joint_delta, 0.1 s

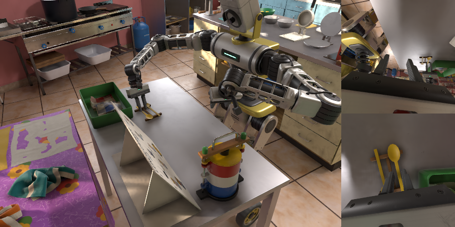R joints 75 58 -86 92 -80 71 -63, 461 -248 39, -2 34 -94, 100 5 0, 21. L joints 85 67 -73 123 126 -82 -58, 304 156 211, -25 -53 -81, 90 -43 0, 48. Torso joints 422. Base. Camera 920 800 757, -43 -71 -56, -84 53 -4

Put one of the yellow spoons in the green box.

R512496465497507475496496 L504499502499504497502500 T497
